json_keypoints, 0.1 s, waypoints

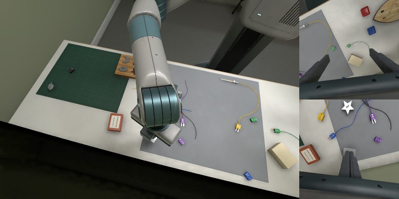R 759 -228 846, 0 0 -100, 14 99 0, 0. L 480 206 970, 0 0 -100, 0 100 0, 128. Base. Camera 864 -200 1359, -38 -18 -91, -48 88 3
{"right": {"points": [759.8, -228.3, 966.3, 758.0, -238.4, 846.3, 760.8, -218.1, 846.3]}, "left": {"points": [480.3, 206.1, 1090.1, 480.0, 280.0, 970.0, 479.9, 132.0, 970.1]}, "base": [0.0, 0.0, 0.000]}

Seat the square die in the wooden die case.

{"right": {"points": [728.3, -254.2, 982.2, 725.1, -263.9, 862.2, 730.5, -244.4, 862.2]}, "left": {"points": [479.9, 206.3, 1090.1, 479.8, 280.3, 970.1, 479.7, 132.3, 970.1]}}
